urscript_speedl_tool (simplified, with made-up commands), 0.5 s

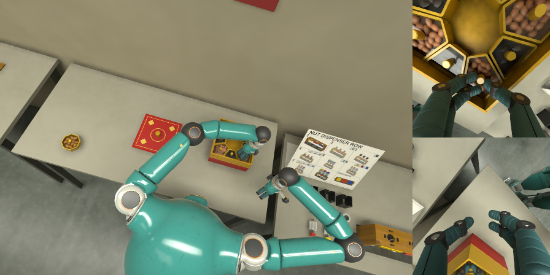R 424 1053 247, -1 100 -1, -84 -1 -54, 26, tips 0 -22 146, 12 21 147, -12 21 147. L 356 1101 436, -3 100 -3, 94 4 34, 5, tips 0 12 145, 12 -15 147, -12 -6 144. Base. Camera 1208, 13 89 43, 99 -14 0

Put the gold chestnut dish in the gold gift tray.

right: speedl(in_tool([0.000, 0.000, 0.000, 0.00, 0.00, 0.00]), a=5)
right: rq_move(202)
right: set_thumb([0.000, 0.000, 0.000])
right: set_index([0.000, 0.000, 0.000])
right: set_middle([0.000, 0.000, 0.000])
left: speedl(in_tool([0.011, -0.033, -0.060, 0.00, 0.00, 0.00]), a=5)
left: rq_move(203)
left: set_thumb([0.000, 0.017, 0.000])
left: set_index([0.000, -0.010, -0.001])
left: set_middle([0.000, -0.023, 0.004])
set_base([0.000, 0.000, 0.000])
